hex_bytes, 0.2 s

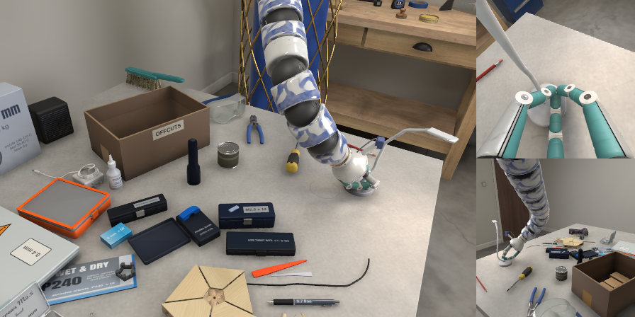R 365 592 766, 69 68 25, -21 52 -83, 2, tips 0 -8 147, 9 5 147, -8 4 147. Camera 1389, 2 57 82, 100 -4 0

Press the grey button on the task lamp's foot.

80980E807800800800FFF8007F87F67E17F67F48117F67F4
